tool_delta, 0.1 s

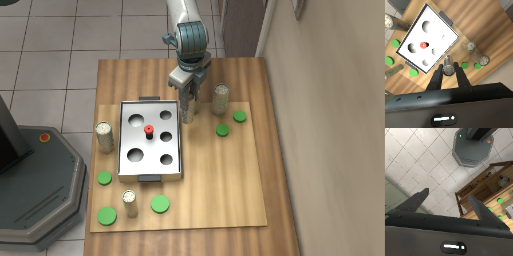R -618 931 357, 0 100 0, 73 0 68, 128. L 32 1040 748, 1 100 -1, 60 0 80, 35. Base. Camera 1252, 3 85 53, 100 -4 0

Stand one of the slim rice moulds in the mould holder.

R500500500 L523455474500501500465 B500500500
